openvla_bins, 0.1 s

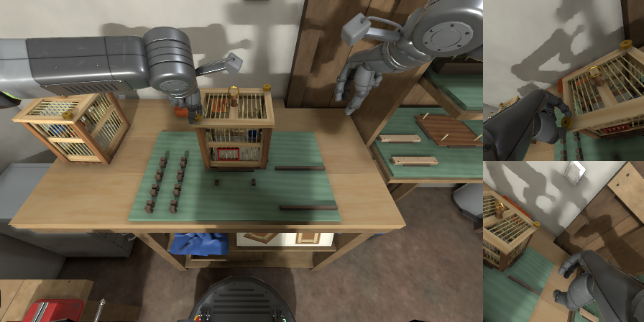R 230 -130 443, 0 62 79, 0 -79 62, 30, tips 15 24 125, 24 69 125, 6 69 125, -10 40 66, -21 39 60. L -119 -119 522, 0 58 81, 26 78 -56, 2, tips 2 -34 124, 27 -57 126, 7 -45 70, -10 -41 62, -21 -41 56. Base. Head 0 50. Camera 1396, 0 -62 -79

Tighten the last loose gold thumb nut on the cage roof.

128 128 128 128 128 128 80 128 128 128 128 128 128 128 128 128 128 128 128 128 128 128 128 128 128 128 128 128 6 126 130 129 130 126 128 128 128 128 128 128 128 128 128 128 128 128 128 128 128
